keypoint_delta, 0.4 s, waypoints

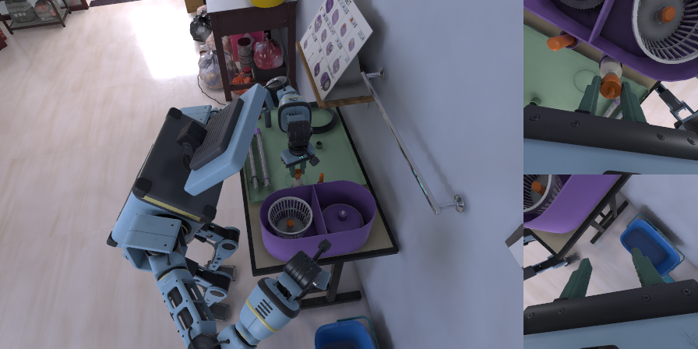R 74 992 420, 17 93 33, 89 0 -45, 60. L 58 1016 830, -1 100 -1, -92 -1 -40, 30. Base. Camera 1959, -6 77 63, 100 7 0

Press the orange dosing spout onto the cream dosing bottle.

R500500500 L502513498526500511472499487 B500500500
